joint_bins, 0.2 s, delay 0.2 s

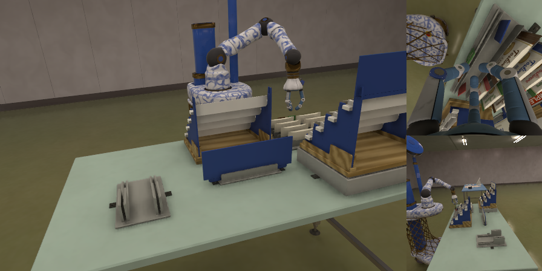R joints -98 63 -70 116 72 56 -5, 369 295 84, 10 -1 -99, 99 -6 10, 22, tips 0 -19 147, 16 9 146, -16 10 146. Torso joints 522. Base. Camera 1552 -500 492, -90 24 -36, 28 96 -7

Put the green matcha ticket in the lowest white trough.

132 132 137 128 137 121 125 39 128 128 128 128 128 128 128 128 128 128 128 128 128
